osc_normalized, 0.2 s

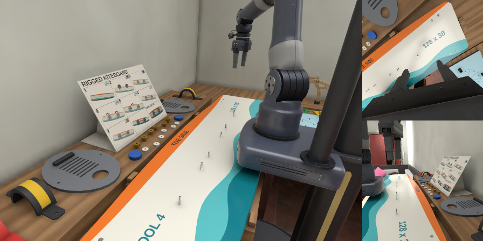R 281 -365 279, -1 0 -100, -32 -95 0, 73. Base. Camera 95 802 477, 36 -84 -42, -91 -41 3

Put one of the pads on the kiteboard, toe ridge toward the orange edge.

[0.258, 0.058, -0.205, -0.002, 0.005, -0.319, 0.08, 0.000, 0.000, 0.000]
